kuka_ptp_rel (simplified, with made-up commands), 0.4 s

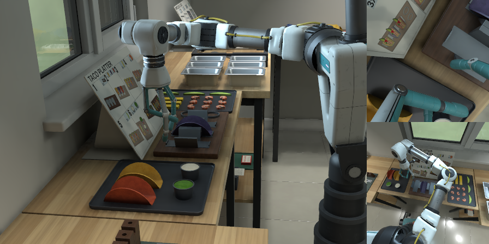R joints 98 29 -81 89 -89 101 67, 546 -43 92, 0 -1 -100, -99 11 0, 85, tips 0 53 154, 41 24 199, -40 24 199. Torso joints 277. Camera 384 1229 614, 6 -93 -36, -100 -5 -4

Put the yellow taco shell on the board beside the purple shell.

PTP_REL {A1 0.41, A2 -15.55, A3 -1.26, A4 -18.33, A5 -2.23, A6 -1.83, A7 -3.44}
GRIP(85.4)
